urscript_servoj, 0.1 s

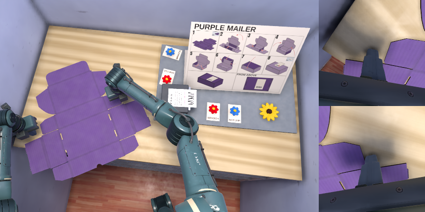R joints 61 16 -62 50 57 -85 30, 592 -167 17, 1 1 -100, -3 -100 -1, 0. L joints 56 15 -41 46 40 -91 14, 601 231 19, -1 1 -100, -2 -100 -1, 0. Torso joints 462. Base. Camera 193 -166 1026, 29 -12 -95, -40 -91 -1
servoj([1.0672, 0.2770, -1.0872, 0.8721, 0.9986, -1.4818, 0.5298]) # right
rq_move(255) # right
servoj([0.9798, 0.2652, -0.7168, 0.7991, 0.7044, -1.5841, 0.2517]) # left
rq_move(255) # left
set_torso([0.462])
set_base([0.000, 0.000, 0.0000])

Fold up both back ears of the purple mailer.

servoj([1.0741, 0.2687, -1.0860, 0.8526, 0.9960, -1.4756, 0.5213]) # right
servoj([0.9899, 0.2556, -0.7185, 0.7799, 0.7000, -1.5757, 0.2471]) # left
set_base([0.000, 0.000, -0.0005])
